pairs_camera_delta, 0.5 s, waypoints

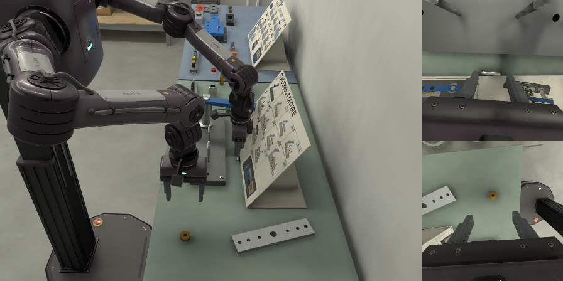R -68 143 941, -3 77 64, -100 -4 0, 72. L 93 25 1299, -3 77 64, 7 -64 77, 51. Base. Camera 1754, 3 -77 -64

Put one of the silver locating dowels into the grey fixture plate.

R: position x=+0 y=+0 z=+0 | L: position x=+0 y=+29 z=+20 rotation rx=-0.2 ry=-0.6 rz=-0.8 | base forward=+0 left=+0 turn_left=+0.0
